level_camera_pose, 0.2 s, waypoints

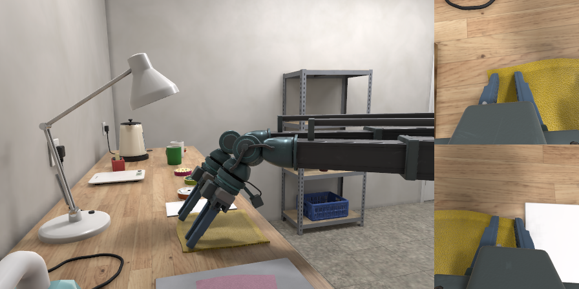R -102 299 715, -58 81 -10, -18 0 98, 23. L -66 301 577, -57 81 -11, -19 0 98, 23. Camera 1228, 0 15 99, 100 2 0
R474575429442581490482500598023 L484575394443581489481500598023

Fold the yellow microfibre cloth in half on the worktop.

R475575429442581490482499598023 L484575394443582489481500598023
